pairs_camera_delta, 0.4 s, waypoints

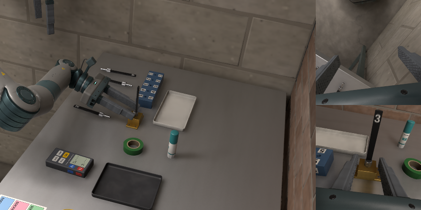R -81 19 1443, 87 49 5, -26 54 -80, 45. L -419 -305 1616, -10 80 59, -50 -55 67, 128. Camera 919, 9 -80 -59

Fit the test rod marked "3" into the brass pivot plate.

R: position x=-53 y=-50 z=-18 rotation rx=+5.2 ry=-10.2 rz=+14.6 | L: position x=+0 y=+0 z=+0 rotation rx=+0.0 ry=+0.0 rz=-0.1
